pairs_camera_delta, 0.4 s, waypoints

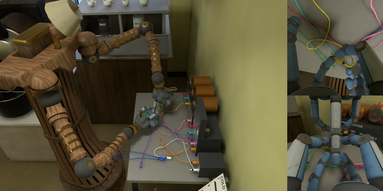R 81 129 1733, 69 -45 57, 52 85 4, 50, tips 0 -34 179, 35 0 179, 0 35 179, -33 0 179. L 147 67 1774, 19 65 74, 73 41 -54, 6, tips 0 12 162, 116 0 177, 0 -13 162, -127 0 173. Base. Camera 1328, -5 -77 -64

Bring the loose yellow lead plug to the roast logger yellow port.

R: position x=+32 y=-31 z=+19 rotation rx=+0.0 ry=+0.2 rz=+0.1 grip=-15 thumb thumb_x=+0 thumb_y=+8 thumb_z=+0 index index_x=-9 index_y=+0 index_z=+0 middle middle_x=+0 middle_y=-8 middle_z=+0 ring ring_x=+9 ring_y=+0 ring_z=+0 | L: position x=+0 y=+0 z=+0 grip=-6 thumb thumb_x=+0 thumb_y=-24 thumb_z=-23 index index_x=+0 index_y=+0 index_z=-1 middle middle_x=+0 middle_y=+35 middle_z=-38 ring ring_x=-2 ring_y=+0 ring_z=-1 | base forward=+0 left=+0 turn_left=+0.0
